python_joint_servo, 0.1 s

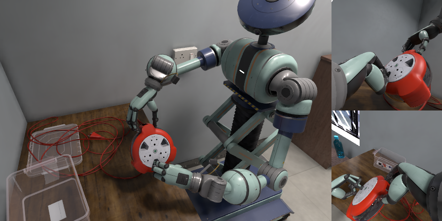R joints 77 0 -53 83 42 -93 57, 599 117 218, -4 22 -97, 98 18 0, 49, tips 18 13 124, 21 77 125, 3 78 125, -12 73 122. L joints 10 15 9 103 89 -43 -15, 591 200 108, 42 -86 -29, -77 -17 -62, 0, tips 21 -44 80, 17 -48 125, 6 -43 74, -10 -40 66. Torso joints 269. Camera 755 716 708, -30 -77 -57, -93 36 1
right.servo_j([1.336, 0.006, -0.927, 1.449, 0.734, -1.620, 0.997])
right.gripper.move(0.049)
right.move_thumb(0.018, 0.013, 0.124)
right.move_index(0.021, 0.077, 0.125)
right.move_middle(0.003, 0.078, 0.125)
right.move_ring(-0.012, 0.073, 0.122)
left.servo_j([0.176, 0.260, 0.151, 1.806, 1.552, -0.744, -0.260])
left.gripper.move(0.000)
left.move_thumb(0.021, -0.044, 0.080)
left.move_index(0.017, -0.048, 0.125)
left.move_middle(0.006, -0.043, 0.074)
left.move_ring(-0.010, -0.040, 0.066)
torso.move(0.269)

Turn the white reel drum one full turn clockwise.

right.servo_j([1.336, 0.006, -0.921, 1.449, 0.741, -1.620, 0.996])
right.gripper.move(0.034)
right.move_thumb(0.018, 0.055, 0.112)
right.move_index(0.020, 0.055, 0.120)
right.move_middle(0.004, 0.065, 0.122)
right.move_ring(-0.011, 0.062, 0.119)
left.servo_j([0.220, 0.263, 0.137, 1.770, 1.537, -0.741, -0.250])
left.move_index(0.016, -0.053, 0.125)
